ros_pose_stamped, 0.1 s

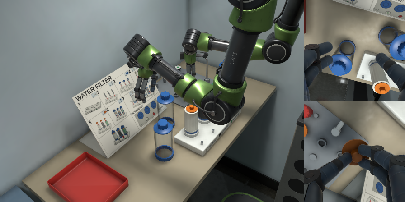R 509 -171 955, -3 2 -100, -66 75 3, 8, tips 0 -12 145, 12 14 146, -12 13 147. L 485 170 1066, 4 9 -100, 17 -98 -8, 66, tips 0 42 146, 12 -41 147, -12 -41 147. Base. Camera -190 897 1774, 53 -59 -60, -77 -63 -6
right_pose: {position: {x: 0.5085, y: -0.1710, z: 0.9555}, orientation: {x: 0.356, y: -0.934, z: -0.015, w: 0.009}}
right_gripper: {position: 0.0079}
right_thumb: {thumb_x: 0.0000, thumb_y: -0.0115, thumb_z: 0.1450}
right_index: {index_x: 0.0115, index_y: 0.0138, index_z: 0.1463}
right_middle: {middle_x: -0.0115, middle_y: 0.0131, middle_z: 0.1466}
left_pose: {position: {x: 0.4855, y: 0.1704, z: 1.0655}, orientation: {x: -0.995, y: -0.083, z: -0.022, w: 0.043}}
left_gripper: {position: 0.0657}
left_thumb: {thumb_x: 0.0000, thumb_y: 0.0420, thumb_z: 0.1457}
left_index: {index_x: 0.0115, index_y: -0.0408, index_z: 0.1466}
left_middle: {middle_x: -0.0115, middle_y: -0.0409, middle_z: 0.1468}
base: {forward: 0.0000, left: 0.0000, turn_left: 0.000}

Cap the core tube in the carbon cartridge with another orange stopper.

right_pose: {position: {x: 0.4425, y: -0.1213, z: 1.0015}, orientation: {x: 0.436, y: -0.900, z: -0.016, w: 0.016}}
right_gripper: {position: 0.0000}
right_thumb: {thumb_x: 0.0000, thumb_y: -0.0038, thumb_z: 0.1419}
right_index: {index_x: 0.0115, index_y: 0.0078, index_z: 0.1443}
right_middle: {middle_x: -0.0115, middle_y: 0.0067, middle_z: 0.1441}
left_pose: {position: {x: 0.4858, y: 0.1702, z: 1.0655}, orientation: {x: -0.995, y: -0.083, z: -0.022, w: 0.043}}
left_gripper: {position: 0.0658}
left_thumb: {thumb_x: 0.0000, thumb_y: 0.0419, thumb_z: 0.1457}
left_index: {index_x: 0.0115, index_y: -0.0420, index_z: 0.1466}
left_middle: {middle_x: -0.0115, middle_y: -0.0406, middle_z: 0.1468}
base: {forward: 0.0001, left: -0.0001, turn_left: 0.000}
